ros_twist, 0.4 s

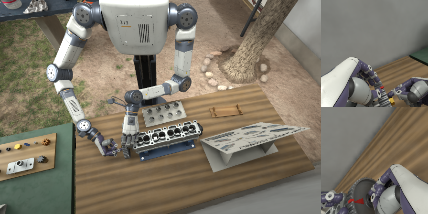R 574 -90 104, -2 99 -12, 87 -5 -48, 0, tips 21 44 80, 18 46 124, 6 44 75, -10 40 66, -23 38 59. L 554 -63 174, 45 -28 -85, -89 -21 -40, 13, tips 15 -33 124, 21 -61 126, 4 -61 125, -12 -62 122, -28 -64 109. Base. Camera 795 109 950, -49 1 -87, 0 100 1

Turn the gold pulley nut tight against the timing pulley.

right_twist: {linear: {x: -0.006, y: -0.002, z: -0.042}, angular: {x: 0.00, y: 0.00, z: 0.00}}
right_gripper: {position: 0.000}
right_thumb: {thumb_x: 0.000, thumb_y: 0.000, thumb_z: 0.000}
right_index: {index_x: -0.002, index_y: 0.003, index_z: 0.000}
right_middle: {middle_x: 0.000, middle_y: 0.000, middle_z: 0.000}
right_ring: {ring_x: 0.000, ring_y: 0.000, ring_z: 0.000}
right_little: {little_x: 0.000, little_y: 0.000, little_z: 0.000}
left_twist: {linear: {x: 0.000, y: 0.000, z: 0.000}, angular: {x: 0.00, y: 0.00, z: 0.00}}
left_gripper: {position: 0.021}
left_thumb: {thumb_x: 0.000, thumb_y: 0.000, thumb_z: 0.000}
left_index: {index_x: 0.000, index_y: 0.000, index_z: 0.000}
left_middle: {middle_x: 0.000, middle_y: 0.000, middle_z: 0.000}
left_ring: {ring_x: 0.000, ring_y: 0.000, ring_z: 0.000}
left_little: {little_x: 0.000, little_y: 0.000, little_z: 0.000}
cmd_vel: {linear: {x: 0.000, y: 0.000}, angular: {z: 0.000}}
